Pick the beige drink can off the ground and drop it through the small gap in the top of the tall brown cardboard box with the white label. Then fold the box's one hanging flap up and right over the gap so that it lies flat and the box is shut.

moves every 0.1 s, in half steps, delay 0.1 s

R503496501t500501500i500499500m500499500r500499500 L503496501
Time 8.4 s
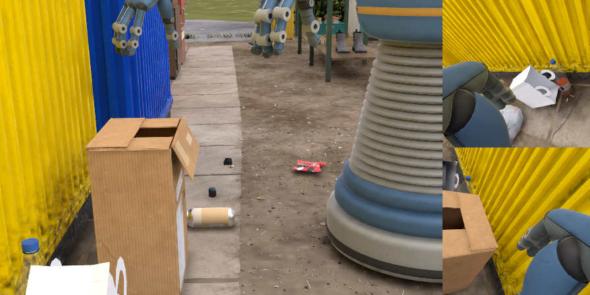C517 R443549700500600500429500429154t526483696i537667699m507668700r478668694e497382710 L535533560500600500571500570154t526517696i537333699m507332700r478331694e620380548

R516508503501496502500t500509502i500491501m500491500r500491500
R538526506501490502500t500511502i500487501m500488500r500488500
R565550509501482504500t500516501i500486501m500488500r500488500
R581566514501476504500t500512500i500488500m500488500r500488500 L502498499
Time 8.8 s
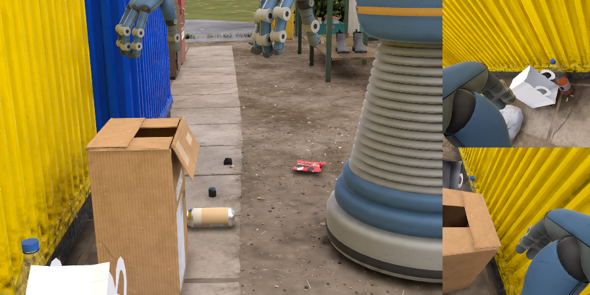C517 R448554701499600501433500426134t527495699i537654700m507656700r478657694e495385710 L535533560500600500571500570154t526517696i537333699m507332700r478331694e620380549

R590578515502472506500t500509500i500489500m500488500r500488500
R593584517501472504500t500510500i500489500m500488500r500488500
R593588517501470504500t500504500i500495500m500495500r500495500
R590590515501470504500t500503500i500496500m500495500r500495500
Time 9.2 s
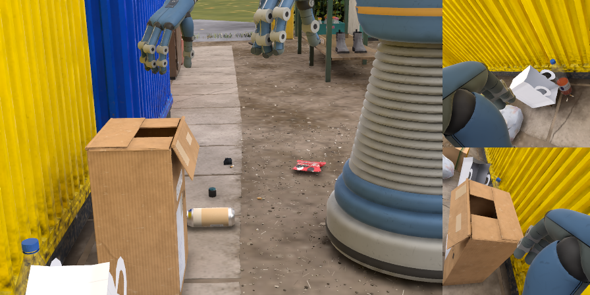C517 R464569703495600502447499415109t527507698i537640700m507643700r478643694e492398711 L535533560500600500571500570154t526517696i537333699m507332700r478331694e620380548

R586592515501470504500t500503500i500499500m500496500
R583594514501472504500
R579598513501472504500t500498500m499500500
R572600513501472504500t500504500i500496500m500498500
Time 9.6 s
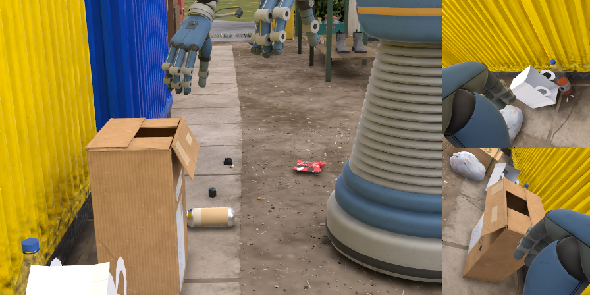C517 R478586706492600501463498407105t527509698i537640700m507640700r478641694e490416712 L535533560500600500571500570154t526517696i537333699m507332700r478331694e620380548

R568604513501470504500t500501500i500499500m501500500
R561606513501470504500t500505500i500498500m500498500
R556610510502470506500t500500499i500502500m500501500
R550612510504472505500
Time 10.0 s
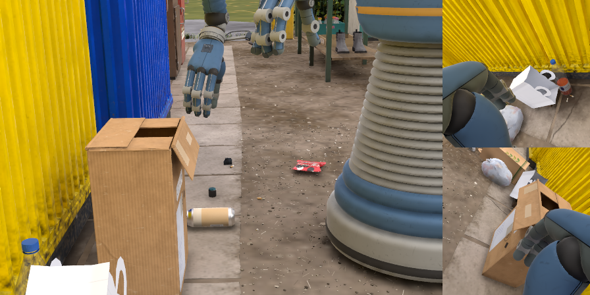C517 R489606708489599501482499402100t527512698i537638700m507639700r478641694e491438711 L535533560500600500571500570154t526517696i537333699m507332700r478331694e620380549

R541614507502474506500t500498500m500501500
R534614505501476504500
R525608504501482504500
R518594502501488504500
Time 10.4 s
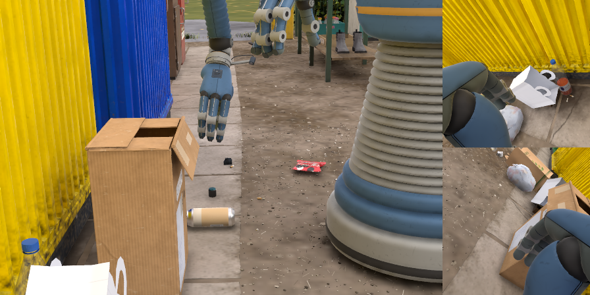C517 R495628709487599499497499400104t527510698i537639700m507639700r478640694e497460709 L535533560500600500571500570154t526517696i537333699m507332700r478331694e620380549

R509564501
R504530501
hold
R502496499
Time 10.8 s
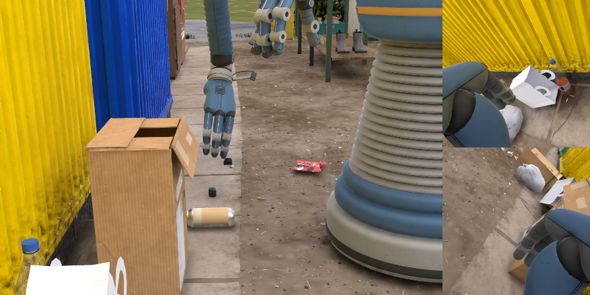C517 R496636709486599499499499400104t527510698i537639700m507639700r478640694e501469709 L535533560500600500571500570154t526517696i537333699m507332700r478331694e620380549

hold
hold
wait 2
R500492500
hold
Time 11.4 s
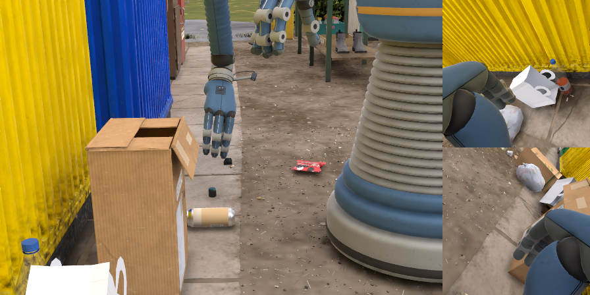C517 R496636709486599500499500400104t527510698i537639700m507639700r478640694e501469709 L535533560500600500571500570154t526517696i537333699m507332700r478331694e620380549

hold
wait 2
R503500501 L503500501
R503508501e501514504 L504510501e496520501
R502522499e501528504 L504524499e496534501
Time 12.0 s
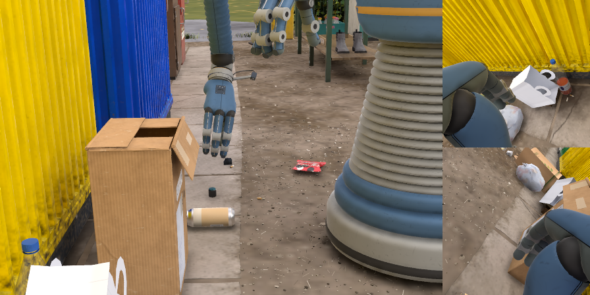C517 R496636709486599500499500400104t527510698i537639700m507639700r478640694e501469709 L535533560500600500571500570154t526517696i537333699m507332700r478331694e620380549

R502536499e501544502 L504540499e496548501
R500550500e504558499 L502550499e494560502
R501560502e508570499 L503560501e492568501
R501558502e508566499 L503558501e492566503
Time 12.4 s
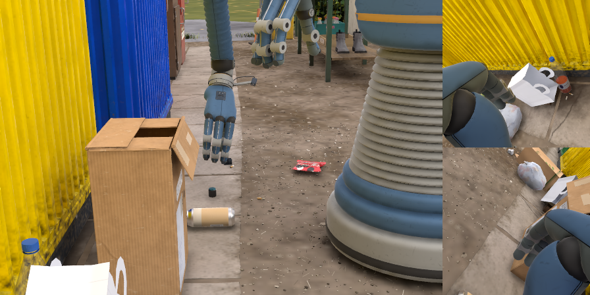C517 R496644709486599500499500400104t527510698i537639700m507639700r478640694e501478709 L535541560500600500571500570154t526517696i537333699m507332700r478331694e619389548

R502550499e504560499 L503552501e492562503
R502546499e501554497 L502546499e494558502
R502546499e501554497 L504548501e496558501
R501548502e502556499 L503548501e496558501
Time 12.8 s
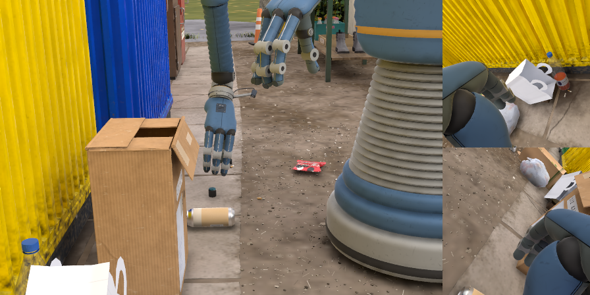C517 R496654709486599500499500400104t527510698i537639700m507639700r478640694e502488709 L535551560500600500571500570154t526517696i537333699m507332700r478331694e619399548

R500546500e502556499 L503548501e494558502
R500546500e502556499 L502548499e494556502
R502544499e501554497 L502546499e495556504
R502548499e503558497 L502550499e494560502
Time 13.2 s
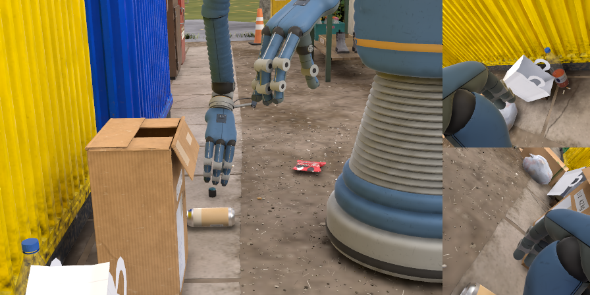C517 R496663709486599500499499400104t527510698i537639700m507639700r478640694e502497709 L535561560500600500571500570154t526517696i537333699m507332700r478331694e619408548

R502548499e504556499 L503548501e496558501
R500546500e504556499 L503546501e496556501
R500544500e502552499 L503544501e496554501
R501538502e499546498 L502540499e499550503
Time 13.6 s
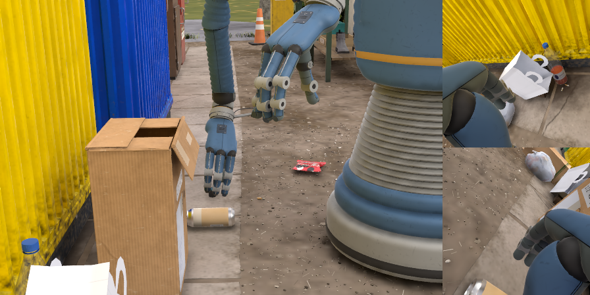C517 R496672709486599500499500400104t527510698i537639700m507639700r478640694e502506709 L535570560500600500571500570154t526517696i537333699m507332700r478331694e619417548

R500528500e496536499 L502530499e499540503
hold
hold
L502496499
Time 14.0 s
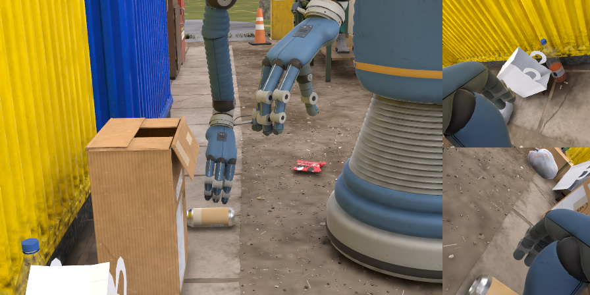C517 R496677709486599500499500400104t527510698i537639700m507639700r478640694e501509709 L536575560500600500571500570154t526517696i537333699m507332700r478331694e620421548

R503498501
hold
hold
R500524500t500502500i500498500m500498500r500498500
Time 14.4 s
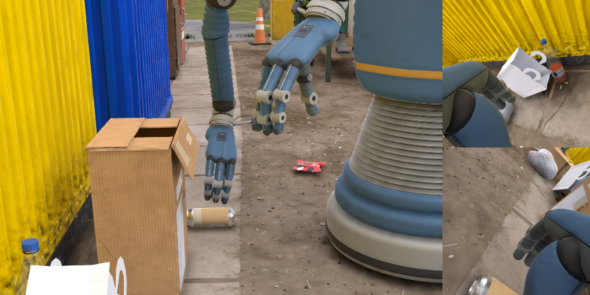C517 R496677709486599500499500400104t527510698i537639700m507639700r478640694e501510709 L535575560500600500571500570154t526517696i537333699m507332700r478331694e620421548

R500552500502498499500i500499500m500499500r500494500
R499580498t500503500i500497500m500497500r500497500
R499586498t500504500i500496500m500495500r500495500
R499584498t500504500i500496500m500495500r500495500
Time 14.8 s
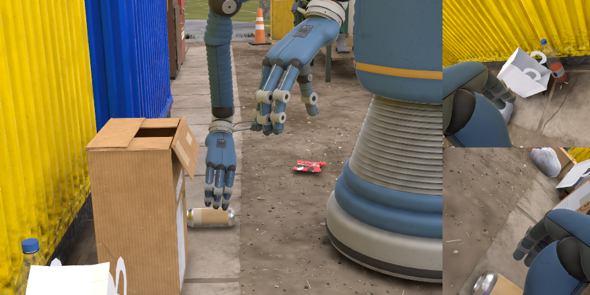C517 R496687709487599500500500400099t527512698i537637700m507637700r478636694e507522709 L535575560500600500571500570154t526517696i537333699m507332700r478331694e619421549

R500574500t500504500i500495500m500495500
R502558499t500504500i500495500m500495500r500495500
R502542499t500504500i500495500m500495500r500495500
R502522499t500504500i500495500m500495500r500495500
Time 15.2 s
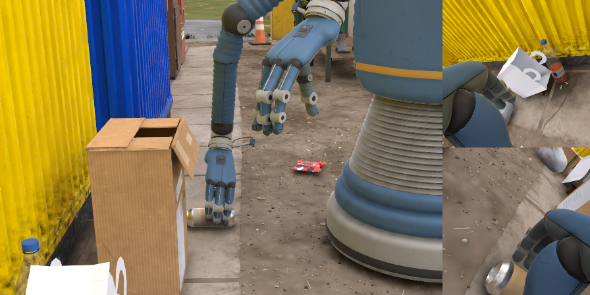C517 R496701709488599500500500400088t527517698i537631700m507631700r478630694e517534712 L535575560500600500571500570154t526517696i537333699m507332700r478331694e620421548

Rt499504500i500495500m500495500r500495500
R500498500t499504500i500495500m500495500r500495500
Rt500504500i500495500m500495500r500495500
Rt500504500i500495500m500495500r500495500
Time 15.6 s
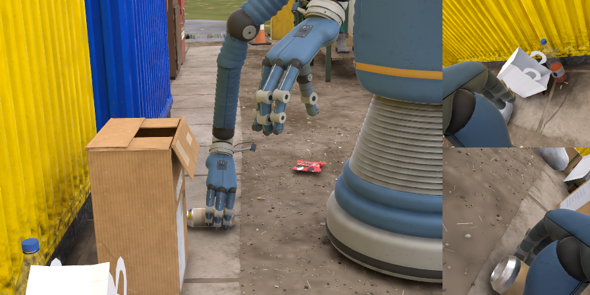C517 R496703709486599500500500400077t526521698i537625700m507625700r478624694e518536712 L536575560500600500571500570154t526517696i537333699m507332700r478331694e619421548

Rt500504500i500495500m500495500r500495500
Rt500505500i500495500m500495500r500495500
Rt500505500i500494500m500495500r500495500
Rt500505500i500494500m500495500r500495500
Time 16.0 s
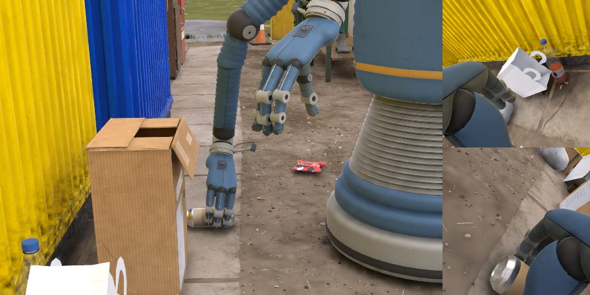C517 R496703709486599500500500400066t526526698i537619700m507618700r478618694e518536712 L535575560500600500571500570154t526517696i537333699m507332700r478331694e619421549

Rt500505500i500494500m500495500r500495500
Rt500500499i500494500m500495500r500499500
Rt500504499i500499499m500500499r500499500
Rt500508499i500498499m500500499r500499500
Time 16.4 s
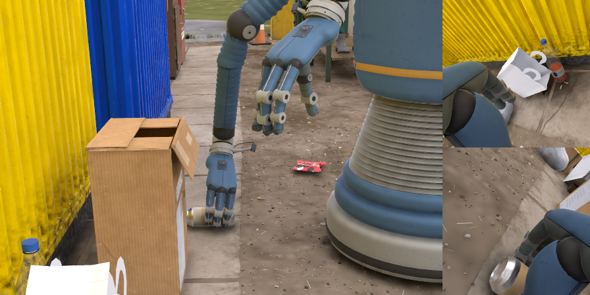C517 R496703709486599500500500400060t527527698i537613700m507613700r478614694e518536712 L536575560500600500571500570154t526517696i537333699m507332700r478331694e619421549

R500492500t500514499i500497499m500500499r500498499 L503498501501500502500
R500466500t500512499i500495500m500498500 L500500506510496503500
R500436500i500493499m500496499 L496506514519490506500
R497402499497504499500 L494510519529484511500
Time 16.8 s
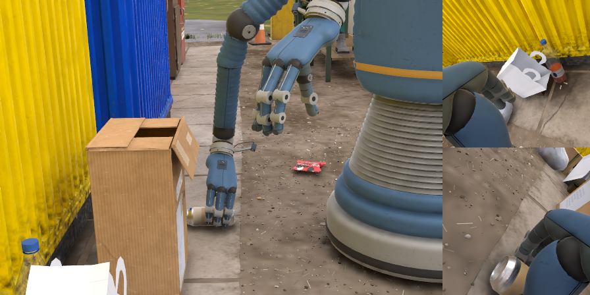C517 R496700709486599500500500400058t527531698i537614700m507615699r478614693e514531711 L535575561499600503570498571154t526517696i537333699m507332700r478331694e621422546

R497384499494506494500e430400501 L493514523534482514500
R496374499487512487500r500499500 L492516526538480517500
R496370499479518482500 L489516529538480517500
R494370500474522479500 L491518529538480517500
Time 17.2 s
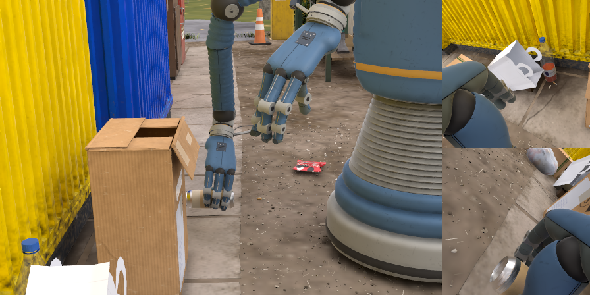C517 R495681709488599497495496400058t527530698i537613700m507614699r478614693e502512712 L533578566490597523562488577154t526517696i537333698m507332700r478331694e626430536

R494372502471526478500 L490520531539480516500
R494372500471526476500 L491520529539480516500
R493374498470526474500 L489520529540478518500
R492372494469526477500 L490520527539478516500
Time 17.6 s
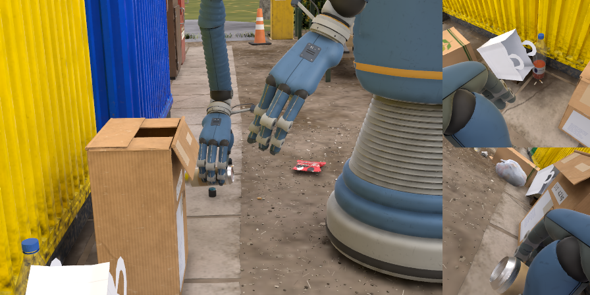C517 R495658708498598482478482404058t527530698i537613700m507614699r478614694e496497721 L530581573478588543554474580154t526517696i537333698m507332700r478331694e633443526

R492374494469528477500e486432558 L491522529539478516500
R491374493469528477500e489432561 L489522529540480518500
R490376491469528477500 L490524531538480519500
R490376489469526477500 L490524531538478519500
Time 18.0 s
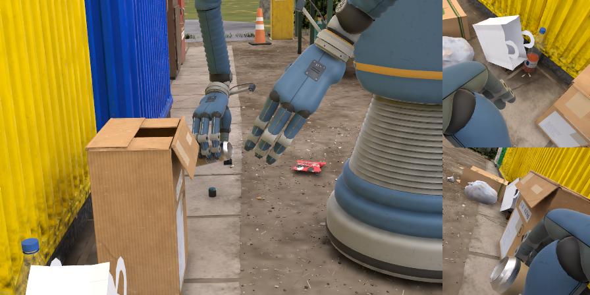C517 R493636706506593465459470414058t527530698i537613700m507614699r478614694e493483731 L527585579464573559547460579154t527517696i537333698m507332700r478331694e642461518

R491376486469526477500 L490524531539478516500
R488376483469526477500 L490526531539478516500
R488378479469526477500 L488526532539478516500
R485380475469528479500 L488528532540478518500e563654506
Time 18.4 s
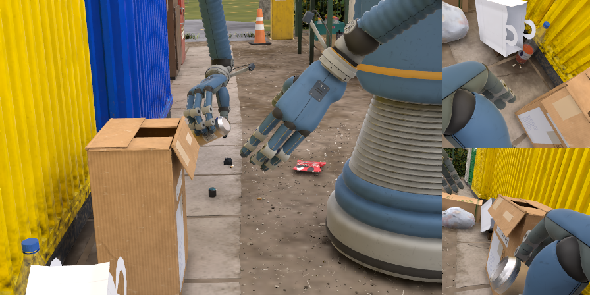C517 R492614702511585448441463428058t527530698i537613700m507614699r478614694e493470739 L523588585451554568542446573154t527517696i537333698m507332700r478331694e651482514

R486380471468528479500 L486526532540478518500e563654516
R484382467468528479500 L485528531540478518500e563656529
R483384464467526478500 L486526532539478516500
R481388456467526478500 L486530532538476517500
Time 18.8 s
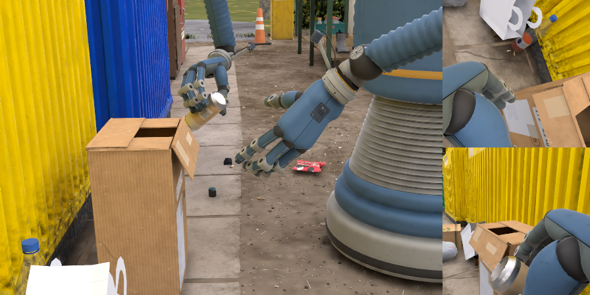C517 R489593697510573432425460447058t527530698i537613700m507614699r478614694e494458743 L520592591438531572539433563154t527517696i537333698m507332700r478331694e661506517

R479392452468526479500 L484528533538476517500
R476396443468526479500t499511499m500497500 L483530536539476516500
R472400438469526479500 L479528532539476516500
R469406428469526479500 L480530534539476516500
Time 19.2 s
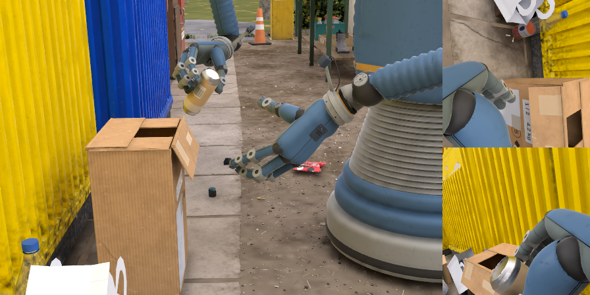C517 R484574687506558419413463467058t527530698i537613700m507614699r478614694e495448744 L516596597428509569539423550154t527517696i537333698m507332700r478331694e671530529

R467414423470526481500 L479530532539474516500
R464426413468526481500 L477532531539474514500
R462438407468528481500e505496521 L474530530539474514500
R458452402469528479500e505512526 L471532527539476514500
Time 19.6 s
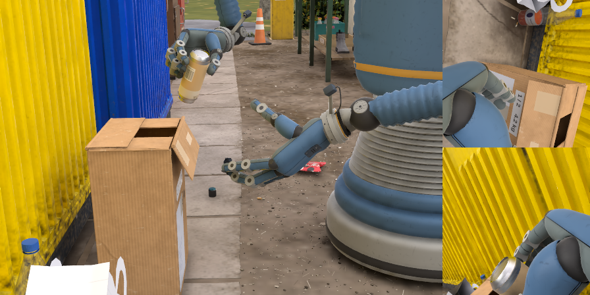C517 R477559673498543410405471488058t526530698i537613700m507614700r478615694e496442745 L511601602420486559541416536154t527517696i537333698m507332700r478331694e677552550

R456462397470528481500e500528519 L469532528536476513500
R455478395472526480500e494548500 L467534522531478510500
R456490390472526480500e486562477 L467530520523482507500
R454504391474526481500e479566446 L477520512513488502500
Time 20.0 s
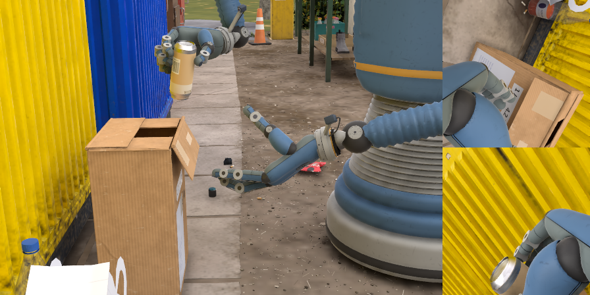C517 R468553654487526404402484509058t526530698i537613700m507614700r478615694e495449746 L505606605416468544545414523154t527517696i537333698m507332700r478331694e677563573

R455514389477524483500
R455522389485518486500 L497498503
R456526392490512491500
R458528404496506495500 L498494501
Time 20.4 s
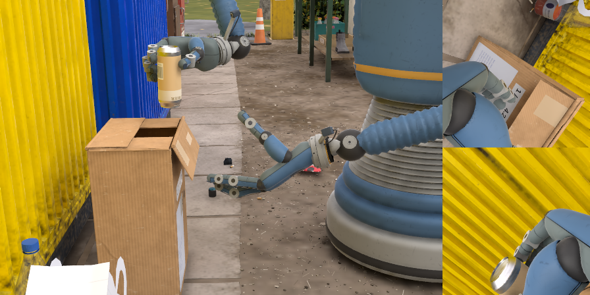C517 R459555634476514404403496524058t526530698i537613700m507614700r478615694e491460731 L503608606415466540544413521154t527517696i537333698m507332700r478331694e676565577

R466528421
R479518450
hold
R499500496 L501496502
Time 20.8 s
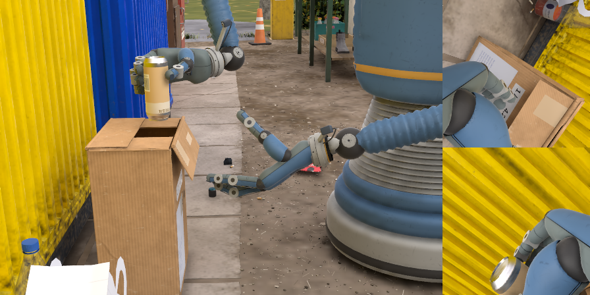C517 R453560621475513404403498525058t526530698i537613700m507614700r478615694e490464721 L502608606415466540544413521154t527517696i537333698m507332700r478331694e676565577

hold
hold
hold
L502496499
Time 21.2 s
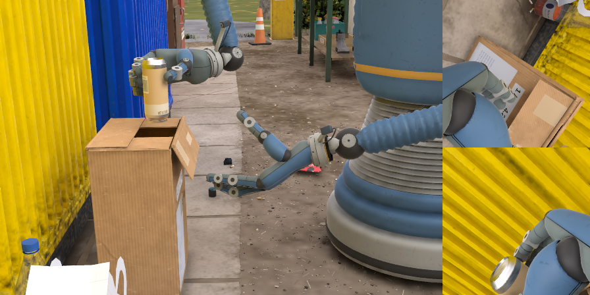C517 R453560621474514404403498526058t526530698i537613700m507614700r478615694e490463721 L502608606415466540544413521154t527517696i537333698m507332700r478331694e676565577

R502496499 L502494499
L504492499
hold
hold
R503496501
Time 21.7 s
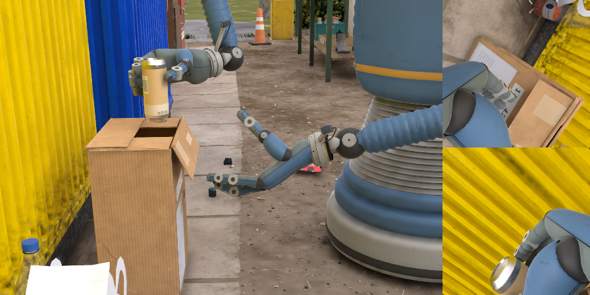C517 R453560621474514404403497526058t526530698i537613700m507614700r478615694e490463721 L503607606415467540544413521154t527517696i537333698m507332700r478331694e676565577

hold
hold
R501508496
R499520492
R499534490502500499500
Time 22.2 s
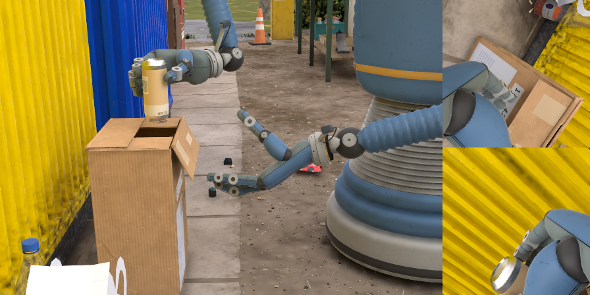C517 R453562620474514404403497525058t526530698i537613700m507614700r478615694e490465720 L503607606415466540544413521154t527517696i537333698m507332700r478331694e676565577

R499540492
R500542494
R502542495t500508498i500495499m500498499
R502538499t500503500i500498500m500499500r500499500
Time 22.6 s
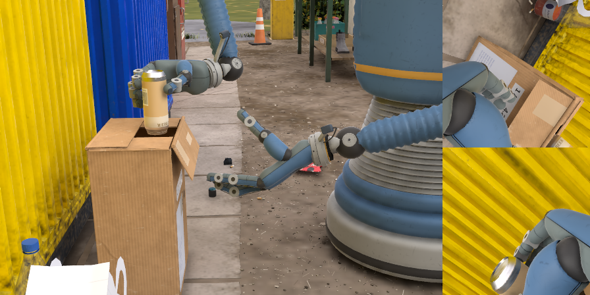C517 R452570619474514404403497525058t526530698i537613700m507614700r478615694e490471715 L503607606415466540544413521154t527517696i537333698m507332700r478331694e676565577

R503532501t500499500i500501500m500501500r500501500
R502516499t500498500i500502500m500502500r500503500
R502504499t500497500i500504500m500504500r500504500
Rt500496500i500504500m500505500r500505500
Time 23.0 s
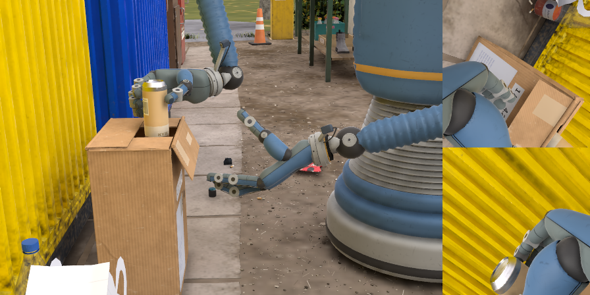C517 R452575619474514404403497526063t526527698i537616700m507617700r478617694e490475713 L503607605415466540544413521154t527517696i537333698m507332700r478331694e676565577

Rt500490500i500513500m500512500r500512500
Rt500489500i500516500m500515500r500516500 L501496502
Rt500492500
Rr500506500
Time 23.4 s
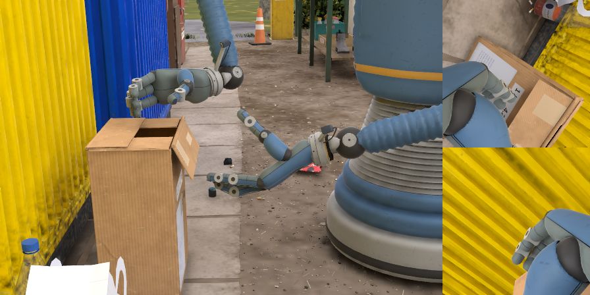C517 R453575619474515405403498526089t526517698i537632700m507632700r478633694e490474713 L502607606415466540544413521154t527517696i537333698m507332700r478331694e676565577

hold
hold
Rt500501500
hold
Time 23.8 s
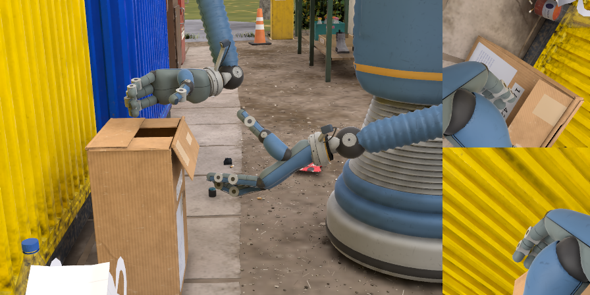C517 R453575619474515405403498526091t526516698i537633700m507633700r478634694e490474713 L502607606415466540544413521154t527517696i537333698m507332700r478331694e676565577

hold
hold
hold
R507482521t500492500i500508500m500508500r500508500 L483496500
R512466542t500484500i500516500m500516500r500516500 L461496499
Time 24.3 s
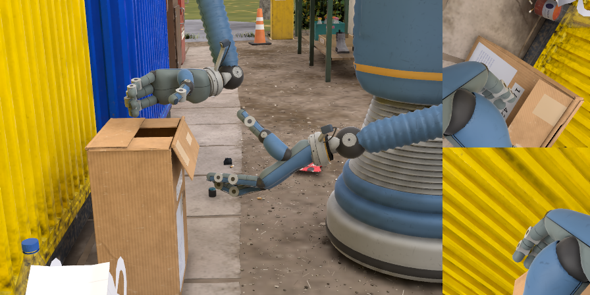C517 R453575619474515405403498526091t526517698i537633700m507633700r478634694e490474713 L502607606415466540544413521154t527517696i537333698m507332700r478331694e676565577

R520450569t500482500i500518500m500518500r500518500 L437494501
R524444583 L429494501502500499500
R526446595 L432492500
R529450602 L447484499
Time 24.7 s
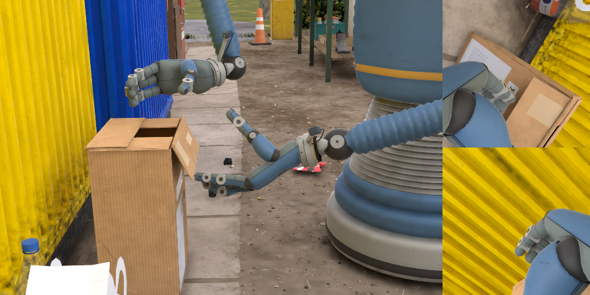C517 R456567631474516405404498526128t526498698i537652700m507652700r478653694e491466727 L492607606416464540546413520154t527517696i537333698m507332700r478331694e662562580

R530456606 L475476500
R533462607 L503468501
R533468607 L525460500498498494500
R532474605 L538452500496500495500
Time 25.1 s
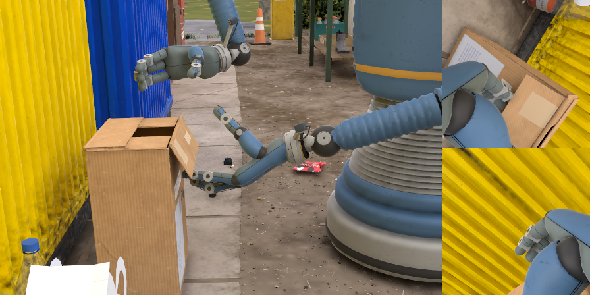C517 R461561649474517405403498526129t526497698i537652700m507652700r478653694e494459745 L488603605415466540544413520154t527517696i537332698m507332700r478331694e662561577

R527478596 L540438501495500493500
R523484579 L537426502492502490500
R515488550 L527412505491502486500
L519404506490502484500
